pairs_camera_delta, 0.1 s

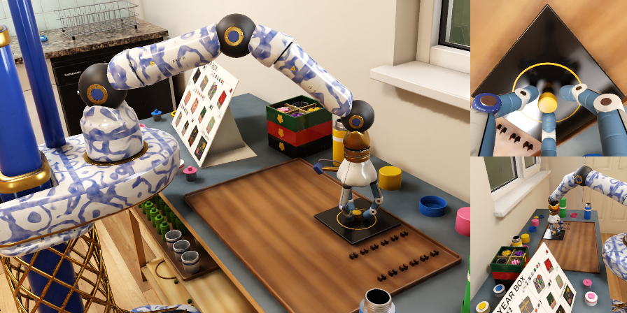R 296 137 1256, 9 90 42, 73 -35 59, 31, tips 0 -23 146, 20 12 147, -21 12 146. Base. Camera 725, -8 -90 -43

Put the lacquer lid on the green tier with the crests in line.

position x=+0 y=+0 z=+0 grip=-26 thumb thumb_x=+0 thumb_y=+12 thumb_z=+0 index index_x=-11 index_y=-6 index_z=+0 middle middle_x=+10 middle_y=-6 middle_z=+0 | base forward=+0 left=+0 turn_left=+0.0
